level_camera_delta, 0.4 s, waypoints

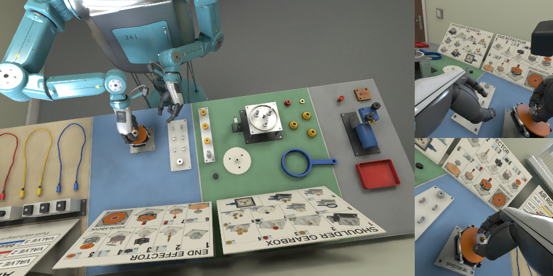R -322 818 312, 0 100 0, -9 0 -100, 22, tips 16 29 124, 24 65 125, 6 66 125. L -208 812 379, -54 57 -61, -75 0 66, 18, tips 15 -24 124, 15 -71 126, 6 -44 74. Base. Camera 1734, -5 94 33, 100 5 0

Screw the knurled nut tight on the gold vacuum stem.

R499500500500561501485t501515496i499493498m500492497 L500501500500500500501t500500500i500500500m500500500 B500500500
